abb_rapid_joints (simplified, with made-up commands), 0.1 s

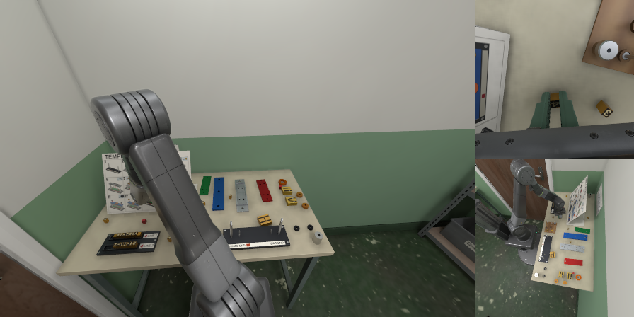R joints -44 40 102 0 38 -65, 406 247 24, 0 0 -100, -94 -33 0, 13. Torso joints 418. Base. Camera -81 -5 678, 83 -6 -56, -7 -100 0
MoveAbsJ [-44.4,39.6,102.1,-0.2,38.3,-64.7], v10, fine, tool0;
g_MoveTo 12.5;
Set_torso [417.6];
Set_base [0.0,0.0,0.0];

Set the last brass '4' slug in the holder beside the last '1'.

MoveAbsJ [-44.3,39.5,102.1,-0.2,38.5,-64.7], v10, fine, tool0;
g_MoveTo 0.0;
Set_base [0.0,0.1,0.0];
